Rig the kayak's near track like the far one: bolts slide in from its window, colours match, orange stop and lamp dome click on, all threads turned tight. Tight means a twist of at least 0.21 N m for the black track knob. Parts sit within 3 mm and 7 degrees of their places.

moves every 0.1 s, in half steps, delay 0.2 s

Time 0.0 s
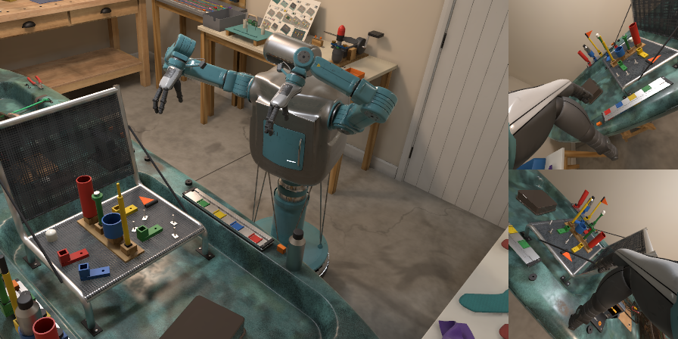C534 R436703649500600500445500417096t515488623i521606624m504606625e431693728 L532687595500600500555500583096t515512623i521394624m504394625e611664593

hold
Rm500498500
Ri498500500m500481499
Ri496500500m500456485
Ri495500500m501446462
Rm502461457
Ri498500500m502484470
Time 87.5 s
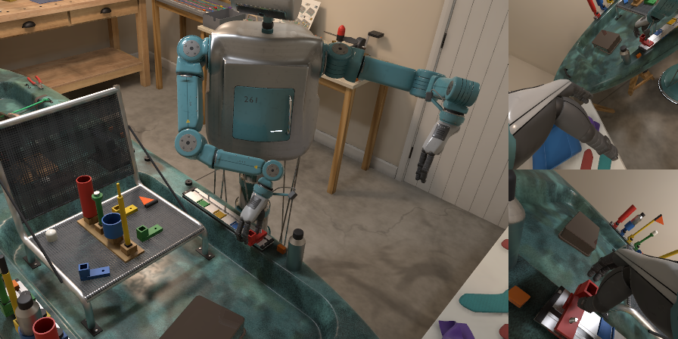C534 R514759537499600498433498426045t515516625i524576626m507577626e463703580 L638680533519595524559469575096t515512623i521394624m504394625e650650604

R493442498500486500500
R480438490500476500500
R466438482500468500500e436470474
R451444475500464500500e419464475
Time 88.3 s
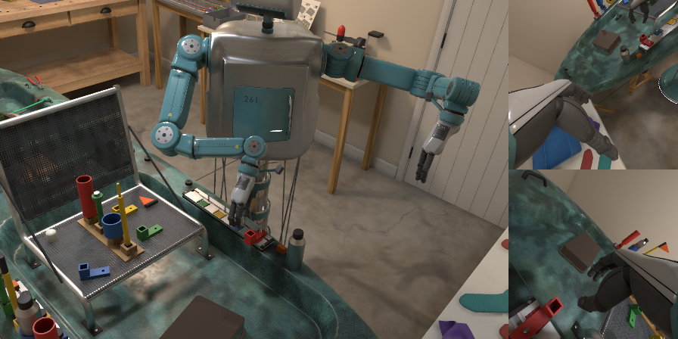C534 R504737532500600497458497409044t515517625i524576626m507577626e443694573 L638680533519595524559469575096t515512623i521394624m504394625e650650604

R407474459500470500500e397448526
R404478457499472498500e406448533
R402482458499474498500e414448539
R402484458499476498500
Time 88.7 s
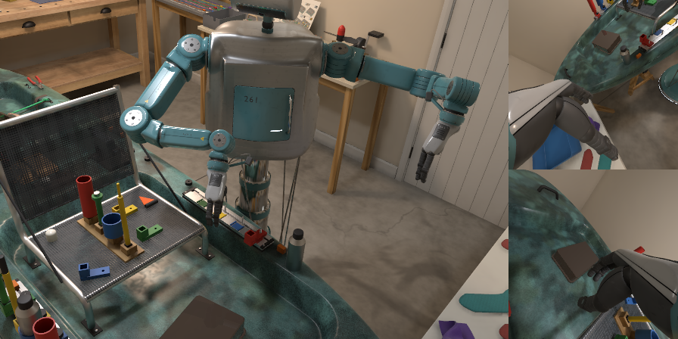C534 R485730523500600497481497402044t515517625i524576626m507577626e420683576 L638680533519595524559470575096t515512623i521394624m504394625e650649604

R403486460500478500500
R404486462500480500500
R402490462500480500500
R400492463497482499500
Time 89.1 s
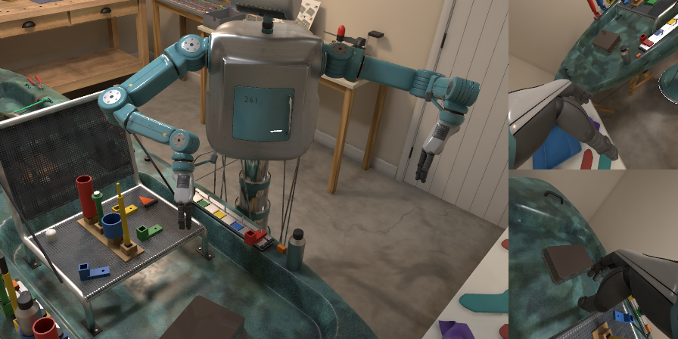C534 R464726515502600497499497400044t515517625i524576626m507577626e404672585 L638680533519595524559470575096t515512623i521394624m504394625e650650604

R400492463497484499500
R401492465500484500500
R401494465500484500500
R399496468500486500500
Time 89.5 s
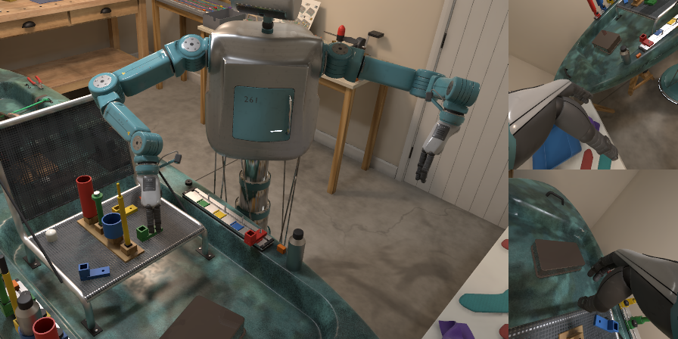C534 R440724506503600496514496401044t515517625i524576626m507577626e395664592 L638680533519595524559470575096t515512623i521394624m504394625e650650604

R398496468500488500500
R398498470500490500500
R401500471498490501500e510498481
R407504476498492501500
